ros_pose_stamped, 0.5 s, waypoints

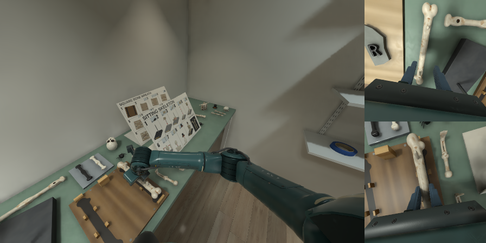R 481 97 57, 33 27 -91, 66 -75 1, 21. L 293 604 97, 5 -1 -100, 57 -82 4, 43. Base. Camera 116 -22 570, 81 -21 -55, -25 -97 0
right_pose: {position: {x: 0.4813, y: 0.0970, z: 0.0567}, orientation: {x: -0.914, y: -0.343, z: -0.205, w: 0.071}}
right_gripper: {position: 0.0208}
left_pose: {position: {x: 0.2928, y: 0.6043, z: 0.0974}, orientation: {x: 0.955, y: 0.297, z: 0.023, w: 0.011}}
left_gripper: {position: 0.0426}
base: {forward: 0.0000, left: 0.0000, turn_left: 0.000}

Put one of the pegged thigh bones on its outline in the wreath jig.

right_pose: {position: {x: 0.4814, y: 0.0968, z: 0.0570}, orientation: {x: -0.914, y: -0.343, z: -0.205, w: 0.071}}
right_gripper: {position: 0.0001}
left_pose: {position: {x: 0.2887, y: 0.6257, z: 0.0768}, orientation: {x: 0.943, y: 0.334, z: -0.007, w: -0.003}}
left_gripper: {position: 0.0396}
base: {forward: 0.0000, left: -0.0001, turn_left: 0.000}
